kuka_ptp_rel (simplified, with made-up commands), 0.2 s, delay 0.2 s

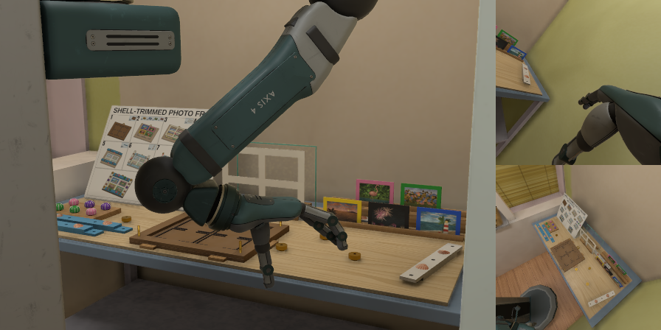R joints 32 96 133 -115 3, 309 -137 958, 42 -22 -88, 72 -51 47, 96, tips 15 -12 123, 21 106 124, 4 106 125. Torso joints 936. Base. Camera -299 -677 1259, 67 72 -19, 73 -68 -1

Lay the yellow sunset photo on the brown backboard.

PTP_REL {A1 -0.41, A2 -6.76, A3 0.36, A4 6.40, A5 -0.06}
GRIP(78.1)
SET_thumb({thumb_x 0.0, thumb_y 11.0, thumb_z 1.0})
SET_index({index_x 0.0, index_y -13.5, index_z 1.2})
SET_middle({middle_x 0.0, middle_y -11.0, middle_z 0.0})
